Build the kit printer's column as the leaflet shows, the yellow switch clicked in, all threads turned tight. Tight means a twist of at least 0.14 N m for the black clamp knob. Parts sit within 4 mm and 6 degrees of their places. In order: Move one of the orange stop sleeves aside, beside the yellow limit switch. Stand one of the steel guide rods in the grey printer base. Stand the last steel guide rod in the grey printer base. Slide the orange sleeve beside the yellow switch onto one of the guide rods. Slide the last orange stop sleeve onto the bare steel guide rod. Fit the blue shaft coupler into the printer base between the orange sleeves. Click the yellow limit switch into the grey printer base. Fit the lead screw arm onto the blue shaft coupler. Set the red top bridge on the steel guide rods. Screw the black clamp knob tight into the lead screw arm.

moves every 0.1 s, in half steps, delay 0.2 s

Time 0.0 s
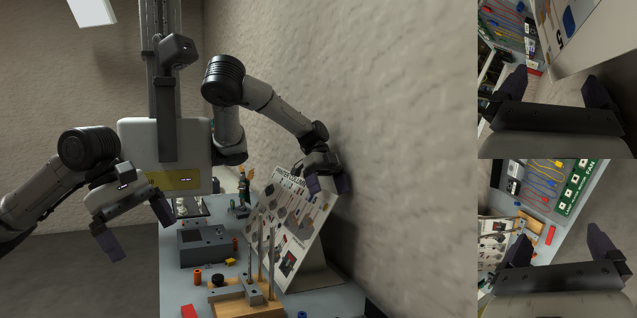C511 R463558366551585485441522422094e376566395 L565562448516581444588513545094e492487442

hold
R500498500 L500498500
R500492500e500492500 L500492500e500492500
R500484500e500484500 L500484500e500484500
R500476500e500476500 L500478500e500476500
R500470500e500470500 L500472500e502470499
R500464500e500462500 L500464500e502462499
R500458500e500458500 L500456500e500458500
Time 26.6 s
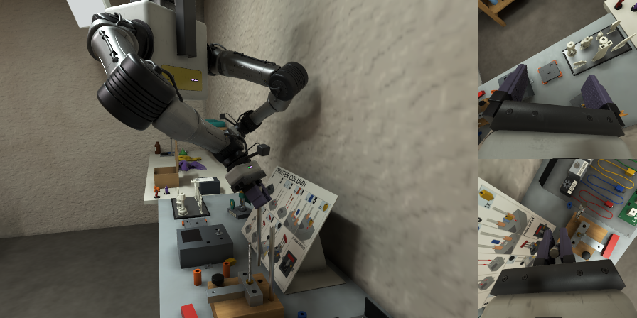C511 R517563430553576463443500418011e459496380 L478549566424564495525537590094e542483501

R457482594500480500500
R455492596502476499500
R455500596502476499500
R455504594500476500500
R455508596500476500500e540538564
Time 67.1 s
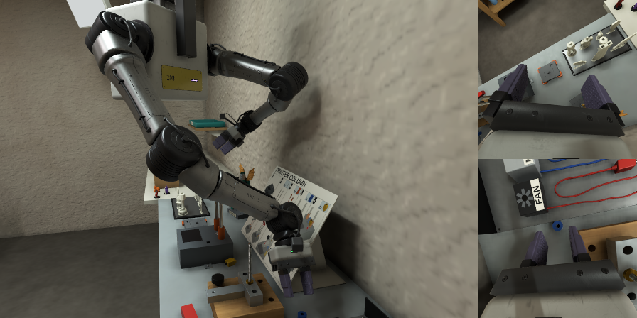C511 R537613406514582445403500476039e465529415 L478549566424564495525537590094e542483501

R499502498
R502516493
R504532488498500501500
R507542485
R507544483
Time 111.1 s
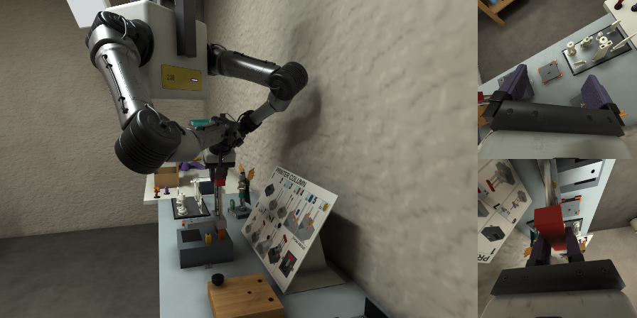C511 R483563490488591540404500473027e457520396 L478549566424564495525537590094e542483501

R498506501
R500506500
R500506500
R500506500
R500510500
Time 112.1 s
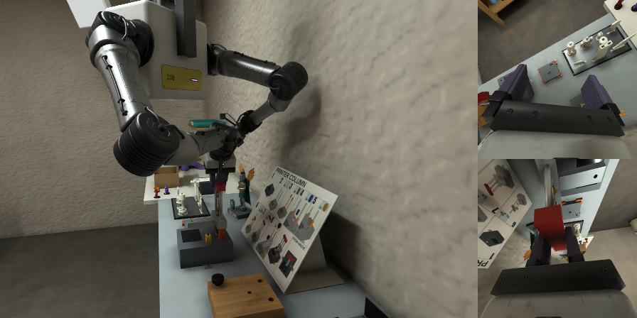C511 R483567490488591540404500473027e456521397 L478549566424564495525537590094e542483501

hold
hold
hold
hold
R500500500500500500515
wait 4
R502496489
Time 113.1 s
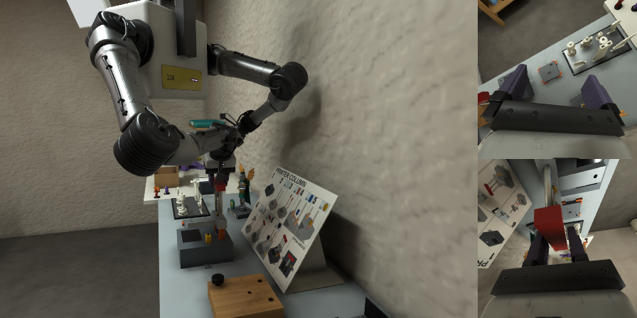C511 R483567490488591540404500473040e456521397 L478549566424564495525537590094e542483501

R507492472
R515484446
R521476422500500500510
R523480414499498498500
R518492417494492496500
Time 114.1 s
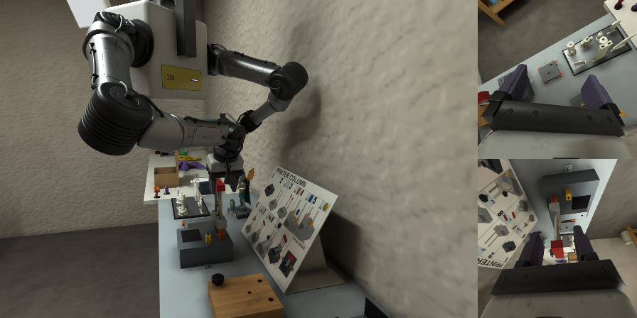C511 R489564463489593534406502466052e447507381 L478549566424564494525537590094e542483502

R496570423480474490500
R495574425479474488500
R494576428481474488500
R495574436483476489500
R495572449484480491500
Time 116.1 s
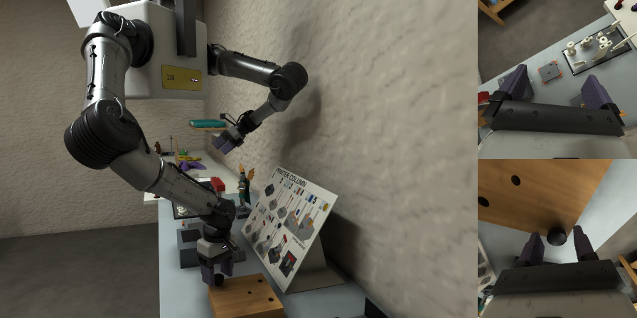C511 R487614425499600500430499428052e441515384 L478549566424564495525537590094e542483501

hold
R500500500500500500460
R500500500500500500460
R500500500500500500460
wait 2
R500500500500500500460
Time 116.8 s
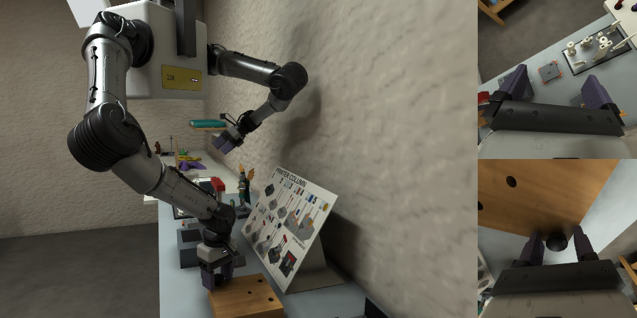C511 R487617425500600500430499428051e441517385 L478549566424564495525537590094e542483501

R500500500500500500463
hold
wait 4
R500490500
R500478500
R501464497
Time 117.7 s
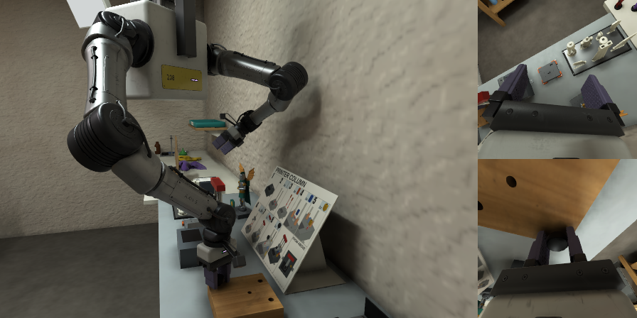C511 R487617425500600500430499428032e441517385 L478549566424564495525537590094e542483501

R499456503e497474480
R490454519
R478456540
R465458563500496500500
R456460581500492500500
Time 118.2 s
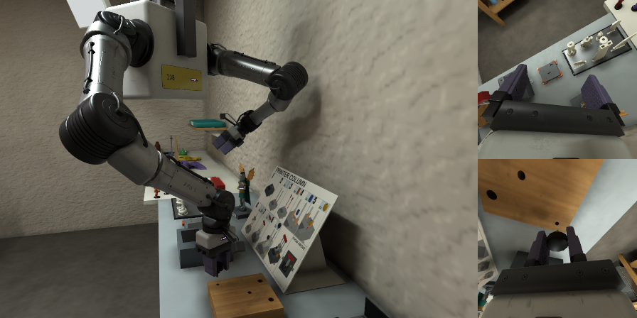C511 R487607427500600499430500428032e440512381 L479549566424564494525537590094e542483502

R452464593500486500500
R451468596500482500500
R451472596501480502500
R452474598501480502500
R454476599502480499500
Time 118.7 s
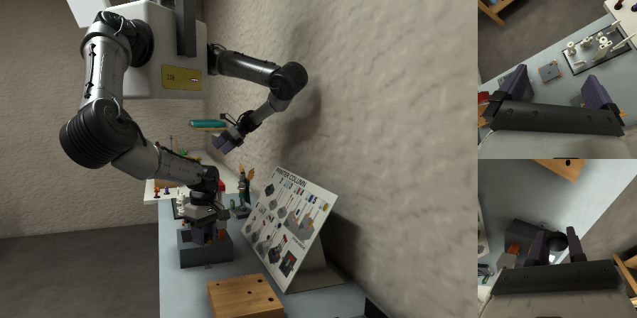C511 R475596449500600499437500422032e439515384 L478549566424564495525537590094e542483501

R456480598502482499500
R463488587501484502500
R473494575500486500500
R487502553500492500500
R499506532
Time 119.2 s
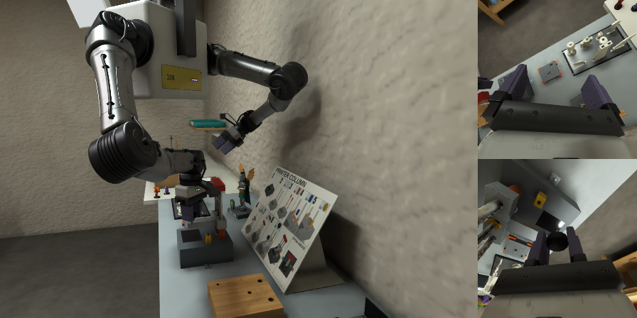C511 R463590475500600500452500412032e445526397 L478549566424564495525537590094e542483501

R503506514
hold
hold
hold
hold
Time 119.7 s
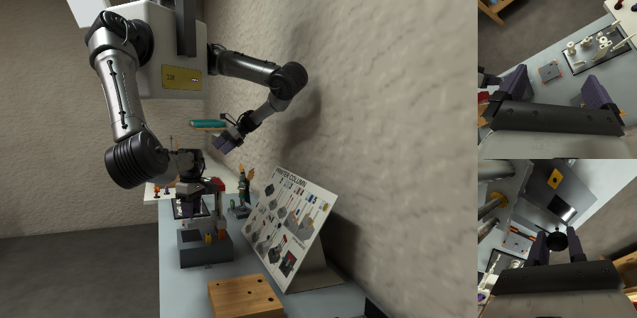C511 R461591483500600500455500411032e448531404 L478549566424564495525537590094e542483501

R500502500
R502506499
R500508500
R500508500
R500508500
R500508500
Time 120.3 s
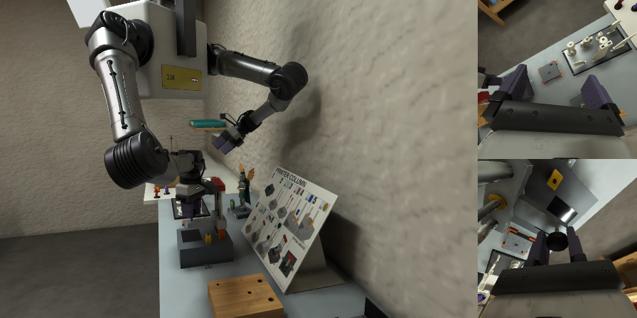C511 R462593483500600500455500411032e448531404 L478549566424564495525537590094e542483502

R500500500
hold
hold
hold
hold
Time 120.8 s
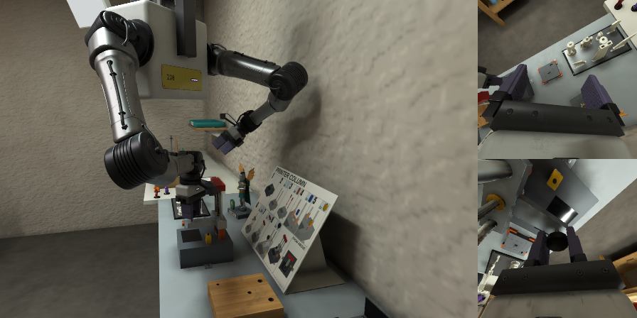C511 R462593483500600500455500411032e448531404 L478549566424564495525537590094e542483502

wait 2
R502500499
hold
R503500501
R501500502
R498502501
R496502499
hold
R501500497
hold
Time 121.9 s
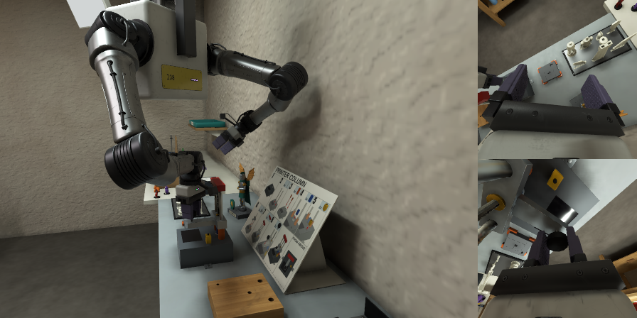C511 R461593483500600500455500411032e448531404 L478549566424564495525537590094e542483501

R504500499
hold
R501502502
R498506501
R498508501
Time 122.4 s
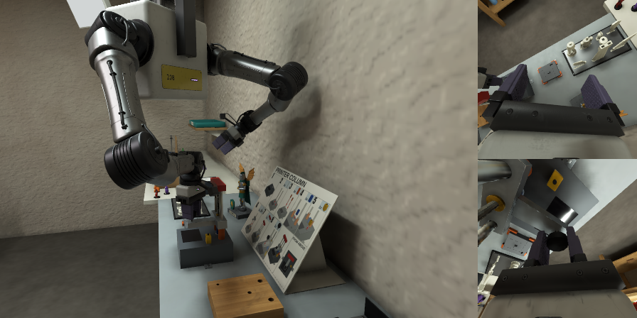C511 R462593483500600500455500411032e448531404 L478549566424564495525537590094e542483502

R500508500
R500508500
hold
hold
R500502500498506501505
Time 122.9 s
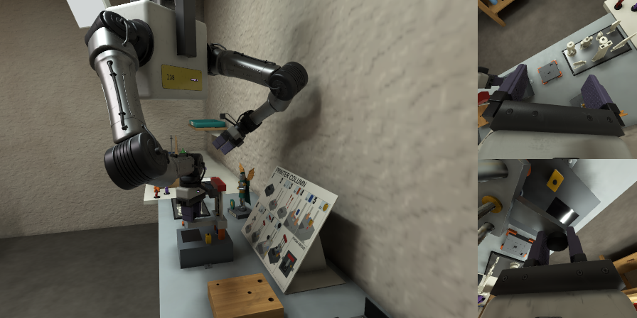C511 R462595483500600500455500411032e447531404 L478549566424564495525537590094e542483501

R500502500498540501500
R500502500498578501500
R500502500498600501500
R500502500498608501500
R499502498498610501500
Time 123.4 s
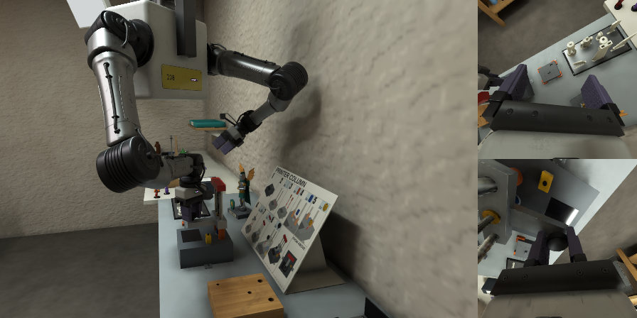C511 R462595483500600501431500427032e441534405 L478549566424564495525537590094e542483501

R499504498501610502500
R499502498501612502500
R500502500499612503500
R500502500499612503500
R500502500500610500500
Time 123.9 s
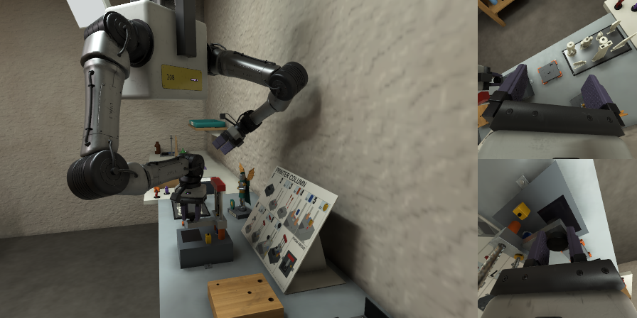C511 R462595483500600501402500521032e421541412 L478549566424564495525537590094e542483501

R500502500500610500500e441514548
R502502499498610501500
R502502499498610501500
R502502499497610499500
R502502499497610499500
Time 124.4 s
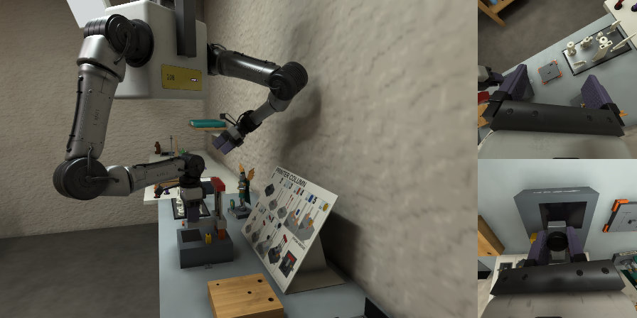C511 R462595483500600501469499595032e404546425 L478549566424564495525537590094e542483501

R502502499497610499500
R502502499498610501500e455498584
R502502499498610501500
R502502499498610501500
R500502500498608501500e470488602
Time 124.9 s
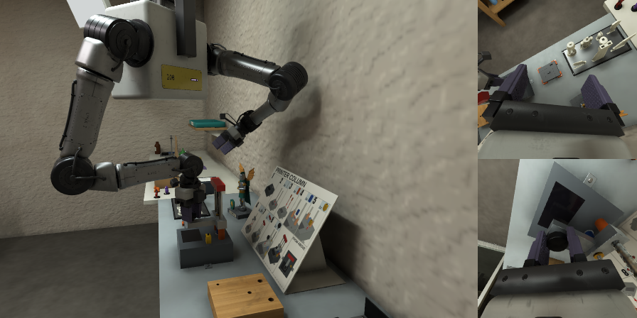C511 R462595483500600501566499575032e388547446 L478549566424564495525537590094e542483501

R500502500498604501500
R500502500499592503510e488482591
R500502500499556503509
R502502499498520501500
hold
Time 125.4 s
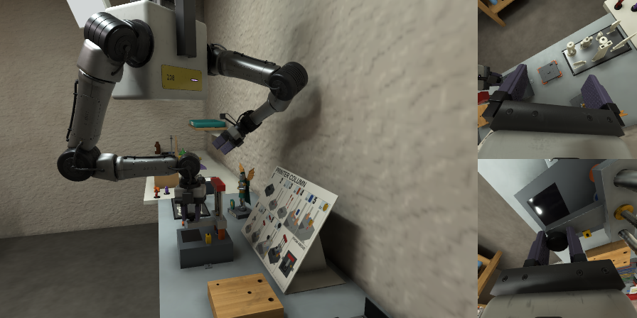C511 R462595483501600501600499495032e380543472 L478549567424564495525537590094e542483501

R503500501500492500500
R501498502500458500500
R500498500500422500500e515518421
R501500497500400500500
R502500499500392500500
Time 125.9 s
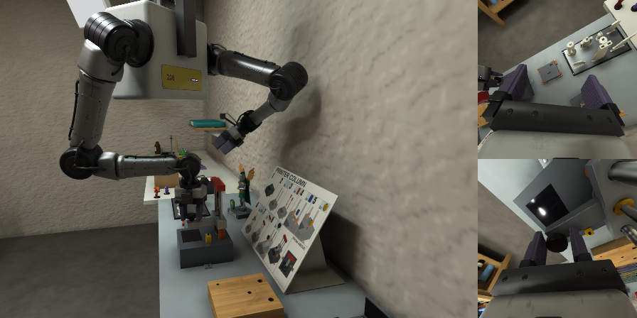C511 R462596483500600500599500484041e381543471 L478549567424564495525537590094e542483501

R501500502500390500500e539512399
R500500500500392500500
R499500498501392502500
R500500500501390502500
R500500500500390500500
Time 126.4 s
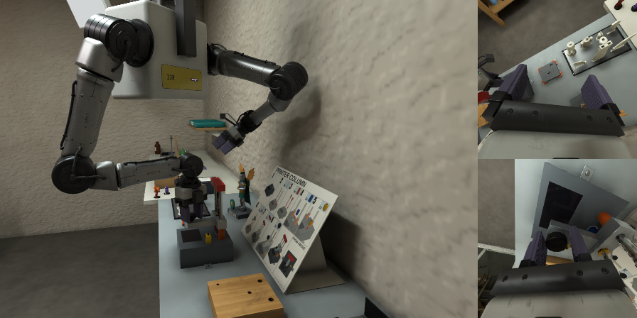C511 R462596483501600500562500579041e389547445 L478549566424564494525537590094e542483502

R500500500502392499500e561494426
R500500500503392501500
R502500499501390502500
R500500500500390500500
R500500500500392500500
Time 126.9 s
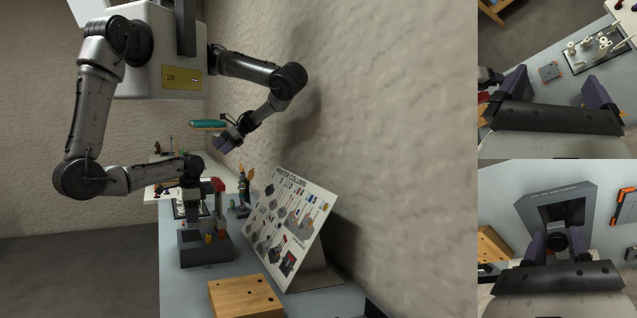C511 R462596483500600500464500593041e405546424 L478549566424564495525537590094e542483502

R500500500500392500500
R501500502500392500500
R500500500501390502500
R500500500501390502500e577472466
R502500499500390500500
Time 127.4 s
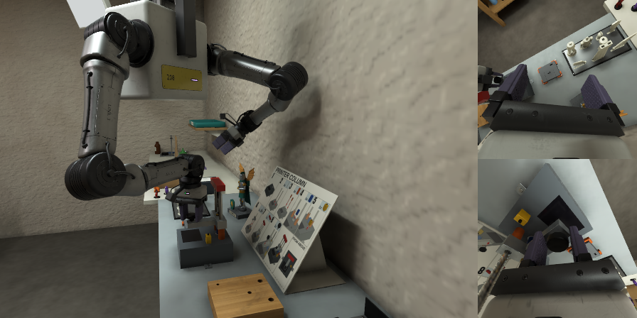C511 R462596483500600500401500516041e422541412 L478549566424564495525537590094e542483501

R502500499500392500500
R501500502501398502500
R500500500501408502500
R500498500500444500500
R500498500500482500500
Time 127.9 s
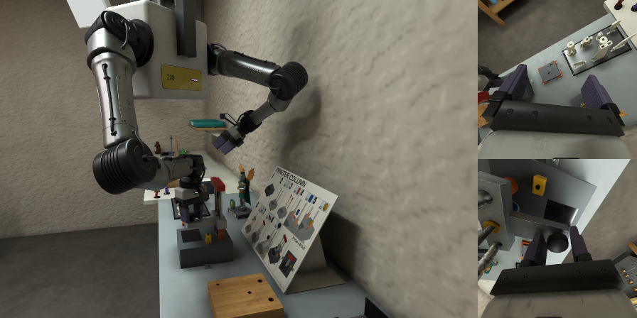C511 R462596483500600499435499424041e443534405 L478549566424564495525537590094e542483502

R498500501
R500500500502500499486
R500500500
hold
hold
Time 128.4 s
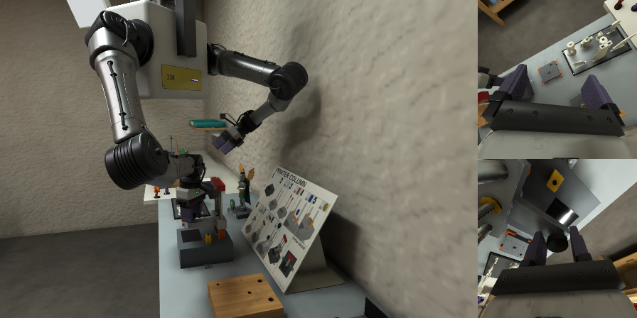C511 R462596483500600500456500410041e447531404 L478549566424564495525537590094e542483502

hold
hold
R500500500500508500500
R500500500500540500500
R500500500500578500500
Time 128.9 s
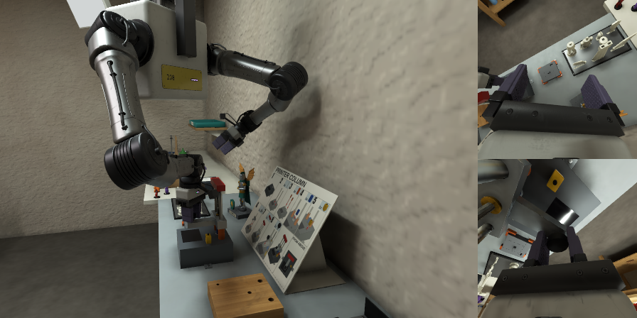C511 R462596483500600500456500410032e447531404 L478549566424564495525537590094e542483501

R500500500500600500500
R500502500498606501500
R500502500498608501500
R500502500500610500500
R500502500501610502500
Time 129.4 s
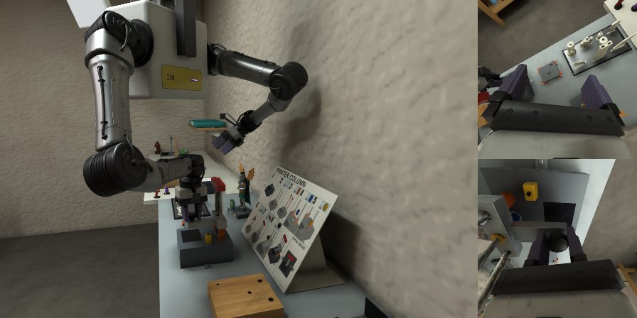C511 R462596483500600500408500461032e433537407 L478549566424564495525537590094e542483501

R500502500501610502500
R500502500498608501500e440518540
R501502502498610501500
R503502501500610500500
R503502501500610500500
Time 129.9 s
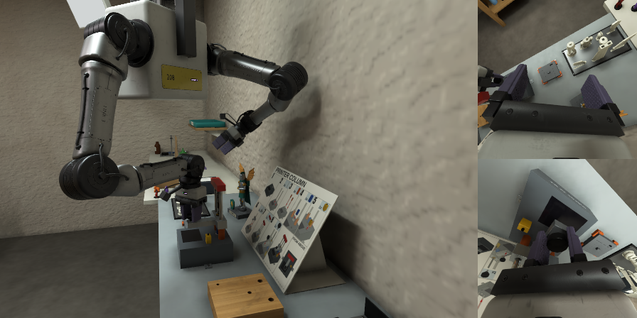C511 R462596483500600501414500551032e414543416 L478549566424564495525537590094e542483501

R503500501500608500500
R503500501497610499500
R503502501497610499500e447506572
R502502499497610499500
R502500499497610499500
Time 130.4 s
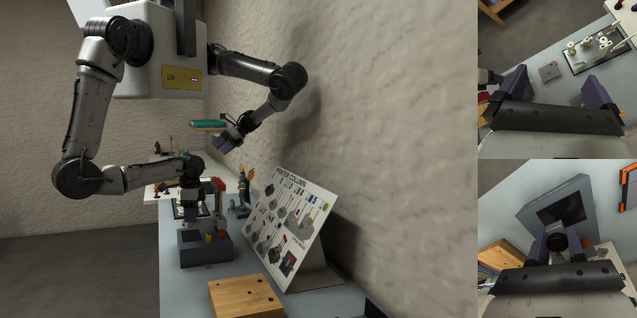C511 R461596483499600501510499600032e397547433 L478549566424564495525537590094e542483501

R503502501498610501500
R501502502498608501500e465492593
R500502500498608501500
R502500499498604501500
R500500500498592501510e487482589
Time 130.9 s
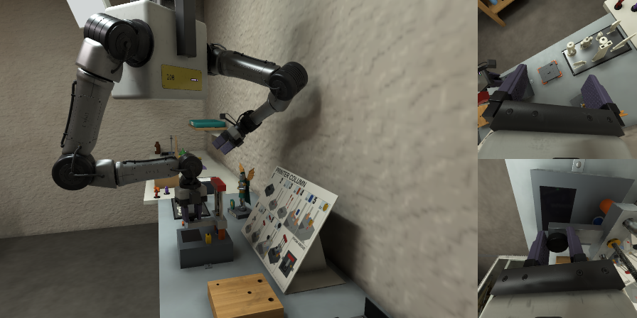C511 R462596483500600501591499542032e384546456 L478549566424564495525537590094e542483501

R500502500498556501509
hold
hold
hold
hold
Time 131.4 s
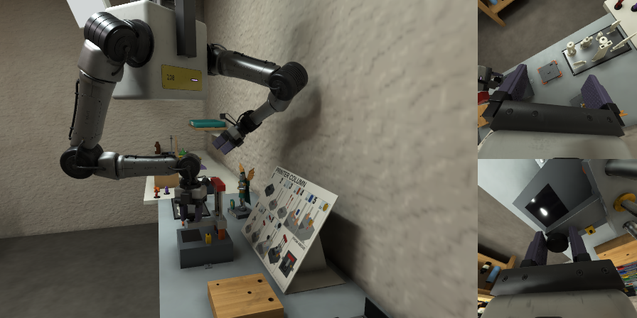C511 R462596483500600500598500478042e381542474 L478549566424564495525537590094e542483501

hold
hold
R500500500502460499500
R500498500502418499500
R501498497500398500500e524520398
R500500500500394500500
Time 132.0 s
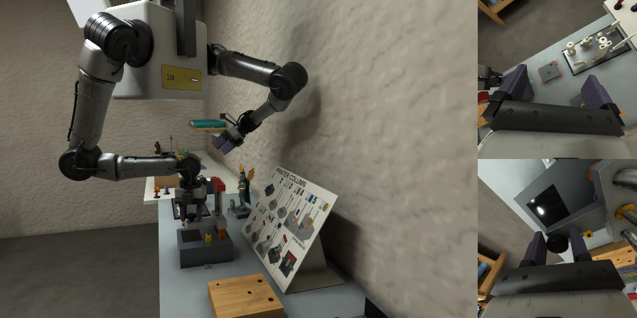C511 R462596483500600500600500499041e381543471 L478549567424564495525537590094e542483501

R500502500500390500500
R500500500500390500500e545508404
R500500500501392502500
R500500500501392502500
R500500500500390500500
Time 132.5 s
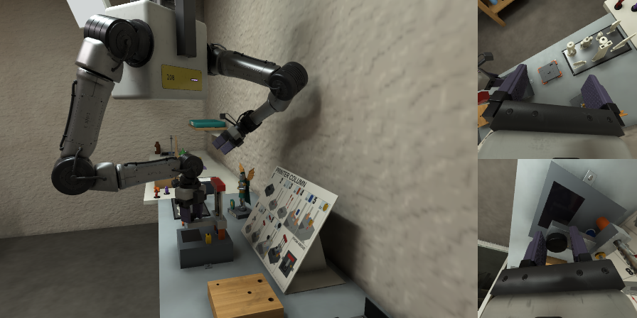C511 R462596483501600500553500585041e389547444 L478549566424564495525537590094e542483502

R500500500500390500500
R500500500501392502500e565490433
R502500499501392502500
R502500499502392499500
R500500500503390501500
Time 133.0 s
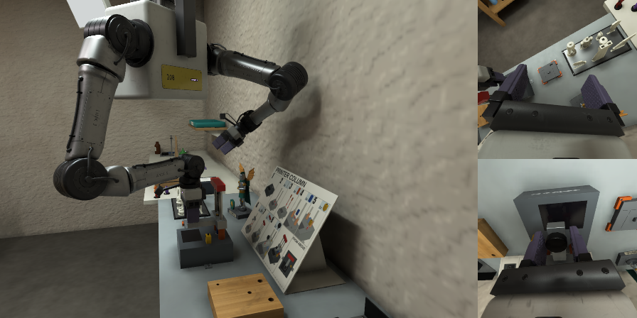C511 R462596483500600500454500589041e405546424 L478549567424564495525537590094e542483502

R500500500501390502500
R502500499500392500500
R500500500500392500500
R498500501500390500500
R501500502500390500500
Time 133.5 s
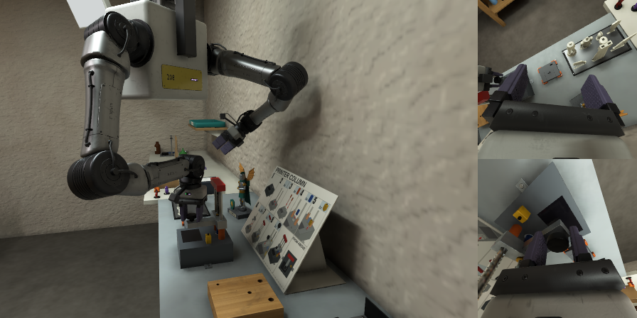C511 R462596483500600500400500506041e423541412 L478549566424564495525537590094e542483502

R501498502501392502500e579470478
R500498500501398502500
R501500497500408500500
R500500500500444500500
R501500502500480500500
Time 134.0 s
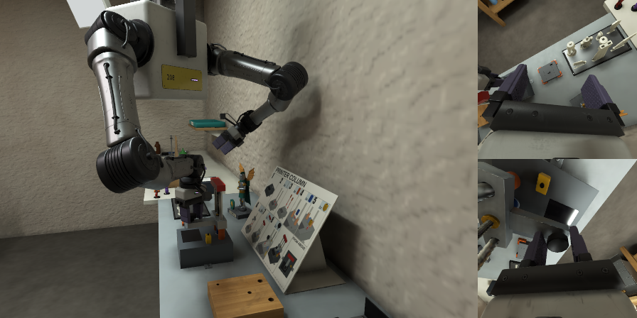C511 R462596483500600500441500419041e443534405 L479549566424564495525537590094e542483502

hold
R500500500501502502486
hold
hold
hold
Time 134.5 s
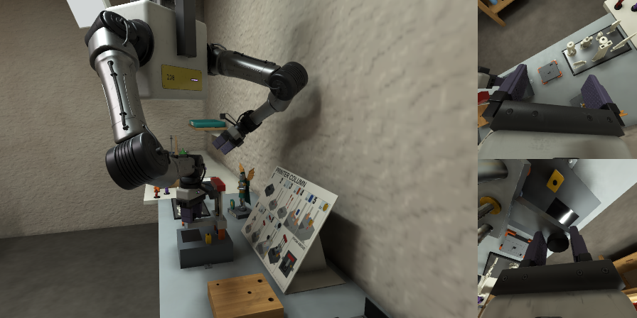C511 R462596483499600500455499410041e448531405 L478549566424564495525537590094e542483501

hold
hold
R500500500500506500500
R500500500500540500500
R500500500499578498500
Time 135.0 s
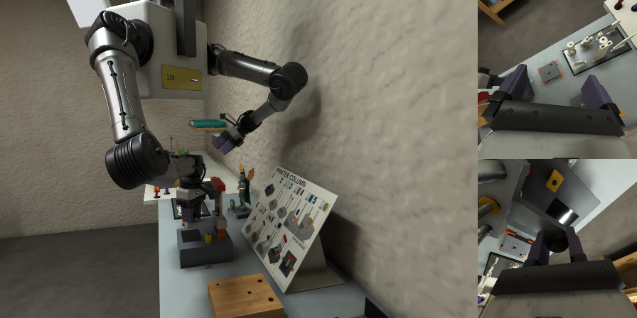C511 R462596483499600500455499411032e448531405 L478549566424564495525537590094e542483501

R498500501499600498500
R500500500500606500500
R500500500500608500500
R500502500500610500500
R500502500498610501500
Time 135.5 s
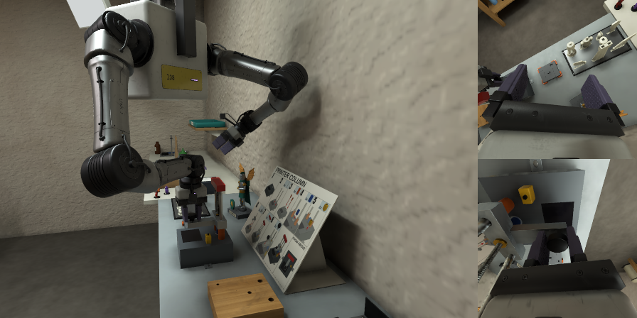C511 R462596483499600501405500470032e433537407 L478549566424564495525537590094e542483501

R500500500498608501500
R500500500500610500500
R500502500500610500500e439516543
R500502500498610501500
R503500501498608501500
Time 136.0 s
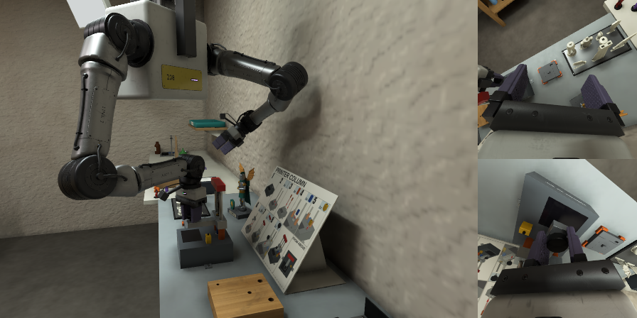C511 R461596483500600501426499568032e414544417 L478549566424564495525537590094e542483501

R503500501497608499500
R502500499497610499500
R502502499497610499500
R500502500497610499500e450502575
R500502500498608501500
